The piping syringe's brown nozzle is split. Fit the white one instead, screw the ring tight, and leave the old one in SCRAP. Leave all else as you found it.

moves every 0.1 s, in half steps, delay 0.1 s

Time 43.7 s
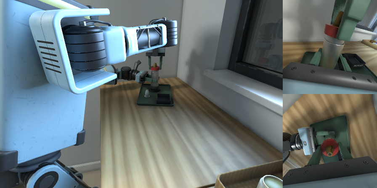C525 R521569493500600500599500489053e522512416 L526585492594510468468500405047e405573475

L500502500
hold
hold
R500468500
R497438498
R479438481500502500500e512458484
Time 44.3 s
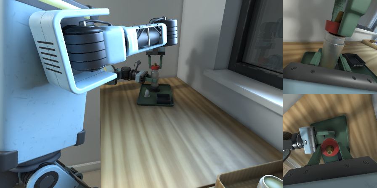C525 R521566492500600500599500489053e522511416 L526585492594510468468500405047e405573475

R457466459498504499500
R432494442500504500500
R412518433499506502500
R405542436499506502500
R409560445499506502500
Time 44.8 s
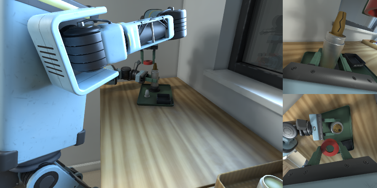C525 R507559481501600500599499486053e529505408 L526585492594510468468500405047e405573475

R419578453
R427592462499504502500
R443604471499504502500e493544512
R455612478502504501500
R470612487502504501500
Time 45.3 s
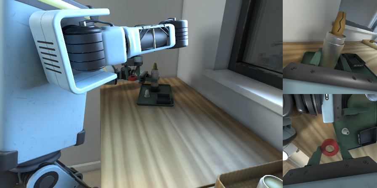C525 R487581469500600499598500481053e530514408 L526585492594510468468500405047e405573475

R482606492
R493580496500502500500
R498550499500502500513
R500524500
hold
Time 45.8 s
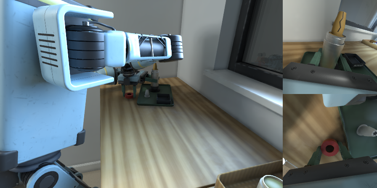C525 R482605467500600500598500479053e527527410 L526585492594510468468500405047e405573475

hold
hold
hold
R503466502
R510430503500498500494
R529402505500496500500
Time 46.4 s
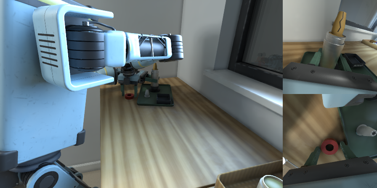C525 R482603467500600500598500479066e528526410 L526585492594510468468500405047e405573475

R552396509500496500495
R574400520500494500500
R588412528498494499495
R594424538498494499500
R596432549500494500495
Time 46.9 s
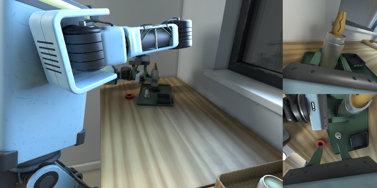C525 R500575472500600500599500484049e533513404 L526585492594510468468500405047e405573475

R590442564500494500500
R580454574
R556476571499496497500
R532502560
R513524538501498498500
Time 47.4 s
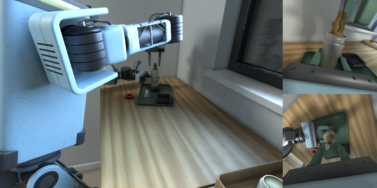C525 R520563489499600499599501488044e526508412 L526585492594510468468500405047e405573475

R504536514501498498497
R501532503
R499516502
hold
R500502500
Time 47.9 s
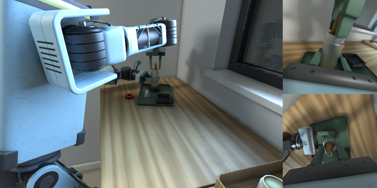C525 R521569493500600500599500489041e522512416 L526585492594510468468500405047e405573475

hold
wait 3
R500500500500500500472
hold
hold
hold
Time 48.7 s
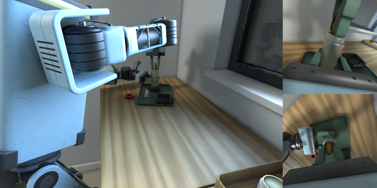C525 R521569493500600500599500489023e522512416 L526585492594510468468500405047e405573475

R501496498
R500484496500502500500
R504476477500508500500
R512478440500518500500e553472440
R520490405502526501500e575478414
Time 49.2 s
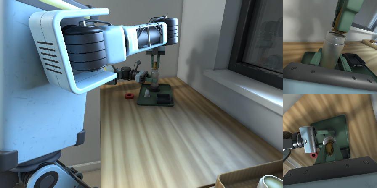C525 R521566491500600500599500487022e524510414 L526585492594510468468500405047e405573475

R527508389501532503500
R529534390499538502500
R529556399499544502500
R524576415499546502500
R520592433499550502500
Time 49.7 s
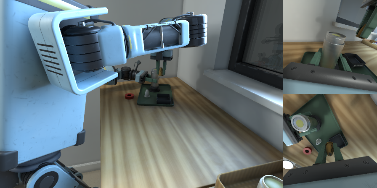C525 R528571464500600500590500457022e542510389 L526585492594510468468500405047e405573475

R514594455500546500500
R508578479500538500500
R502552492500524500500e500516500
R501526498500512500500
R502508501500506500500
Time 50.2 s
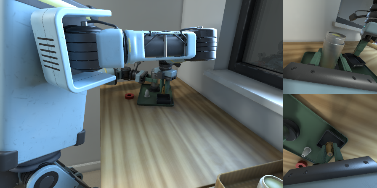C525 R531592453500600500568500427022e546519380 L526585492594510468468500405047e405573475

R502502501500502500500
hold
hold
R497522501
R496542500
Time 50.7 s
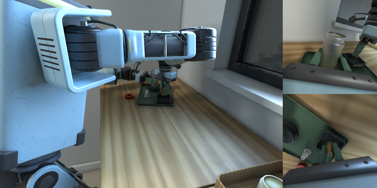C525 R531593453500600500566500425022e545519380 L526585492594510468468500405047e405573475

R496546500
R499536502500500500513
R500522500
hold
hold
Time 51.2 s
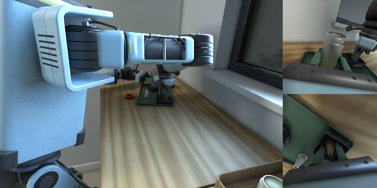C525 R531603453500600499566500425035e545524382 L526585492594510468468500405047e405573475

hold
hold
R500470500
R499442502500498500500
R489430507500484500500
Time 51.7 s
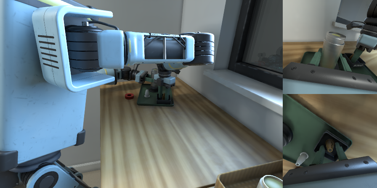C525 R531598453500600500566500425035e545523382 L526585492594510468468500405047e405573475

R475438515500468500505
R448456534500454500500
R424482551500444500507
R415506564500440500500e464500578
R423520562500444500500
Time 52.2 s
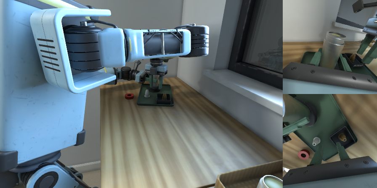C525 R518587462500600500590500456043e543517388 L526585492594510468468500405047e405573475

R448522542500462500500
R477516519500482500500
R494510506500494500500
hold
hold
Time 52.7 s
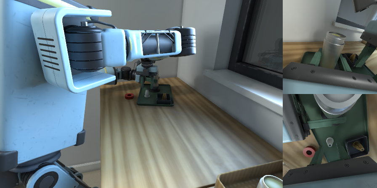C525 R508591469500600500598500479043e536519400 L526585492594510468468500405047e405573475

hold
R500516500
R500532500500500500496
R500544500
R500546500
R500540500
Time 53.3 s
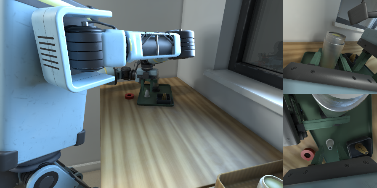C525 R508597470500600500598500478039e535522401 L526585492594510468468500405047e405573475

R502526501500500500474
R500514500
R500506500
R500504500
R500500500
R500474500500502500500
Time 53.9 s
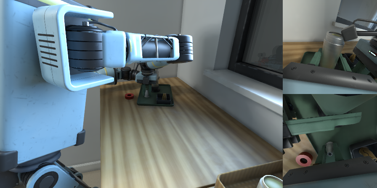C525 R508603469500600500598500479022e535526401 L526585492594510468468500405047e405573475

R501442503500508500500
R503410506500514500500
R504396509500520500500
R509388521500524500500
R513394533500526500500e486444517
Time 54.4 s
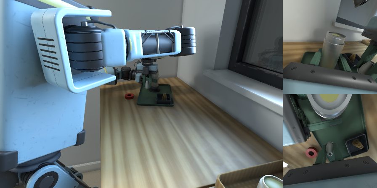C525 R509586471500600500595500469022e536517400 L526585492594510468468500405047e405573475

R525408553500528500500
R536426569500530500500
R545458574500528500500
R547484574501526498500
R536506553501520498500
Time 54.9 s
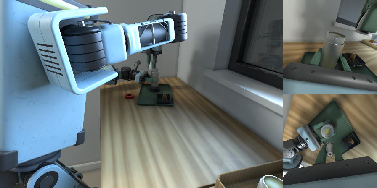C525 R515564483500600500585500448022e528507410 L526585492594510468468500405047e405573475

R519516527501510498500
R508516509
R502508501
R500504500500500500500
R500502500
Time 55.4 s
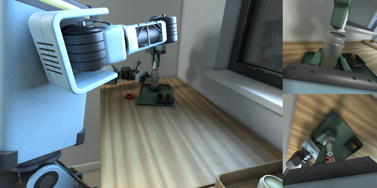C525 R521566493500600500579500438022e522510416 L526585492594510468468500405047e405573475

hold
hold
R500506500500494500500
R500512500500486500500
R500516500500476500500
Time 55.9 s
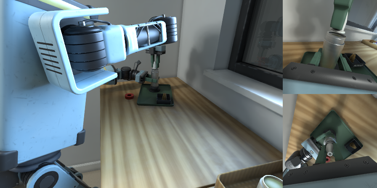C525 R521567493500600500580500441022e522510416 L526585492594510468468500405047e405573475

R500514500500466500500
R500508500500456500500
R500504500498448499500
R500504500498450499500
R500504500500460500500
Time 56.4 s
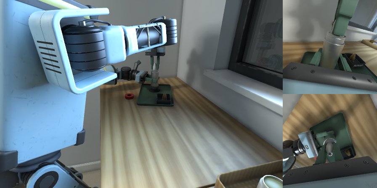C525 R521569493500600500595500470022e522511416 L526585492594510468468500405047e405573475

R501504498500478500500
hold
hold
R503504499498500499515
hold
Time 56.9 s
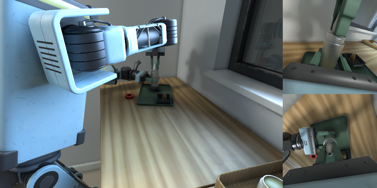C525 R521569493500600500599500489022e522512416 L526585492594510468468500405047e405573475

hold
R500500500
R500494500
R500468500
R498446496500502500504
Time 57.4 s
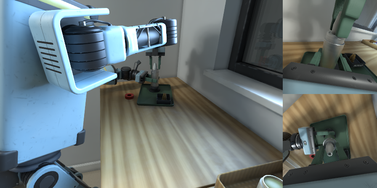C525 R521568492500600500599500489037e522512416 L526585492594510468468500405047e405573475

R485462478500506500500
R471498453500512500506
R453528438502518501500e547498451
R432546433501522503506
R419558437499524502500
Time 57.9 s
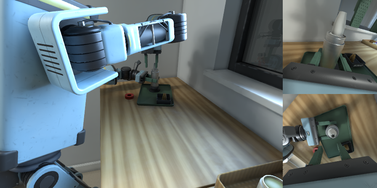C525 R513565482501600500598500479053e529507409 L526585492594510468468500405047e405573475

R414566445499526502507
R414570457499526502500
R414574464499524502506
R421582473500524500500
R433584480500524500500
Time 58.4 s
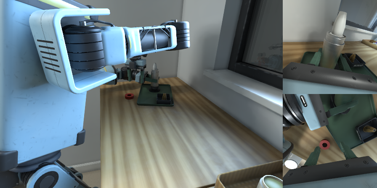C525 R490584470500600500590500457066e532514406 L526585492594510468468500405047e405573475

R458572489499520502500
R480554495501512503500
R494530499502506501500
R497512501500504500503e498500503
hold
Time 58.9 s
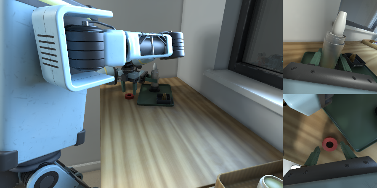C525 R482598467500600500584500445066e528524409 L526585492594510468468500405047e405573475

R502502501500500500500
hold
hold
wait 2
R502514501500500500496
R503528499500500500494
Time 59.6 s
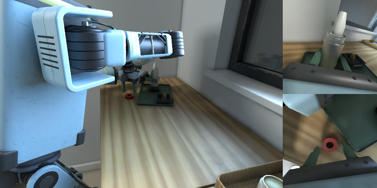C525 R482599468500600500583500445069e528523410 L526585492594510468468500405047e405573475

R503532499
R500526500
R500514500
hold
R502500501500500500477
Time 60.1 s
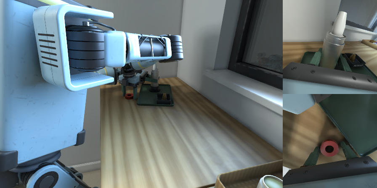C525 R483605467500600500583500445063e527527410 L526585492594510468468500405047e405573475

hold
hold
R500496500
R500468500
R502434501500498500500
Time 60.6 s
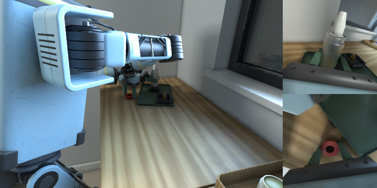C525 R483605467500600500583500445053e528526410 L526585492594510468468500405047e405573475

R510404506500494500500
R520390509500492500500
R532386516500488500500
R543390525498484499500
R559402534498482499500
